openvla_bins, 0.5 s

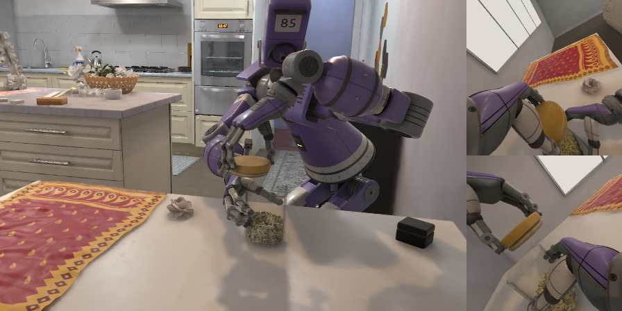R 65 113 886, 70 42 -58, -69 17 -70, 87, tips 15 -5 124, 21 98 125, 4 98 125, -13 97 121. L 34 11 856, -2 97 25, 95 -6 32, 82, tips 16 2 125, 21 -95 126, 4 -96 125, -13 -91 121. Camera 405, 2 -97 -25

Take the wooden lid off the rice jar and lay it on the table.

106 114 149 128 128 128 255 128 124 127 128 133 128 128 133 128 128 132 128 66 131 129 126 175 140 180 128 128 128 128 128 128 128 128 128 128 128 128
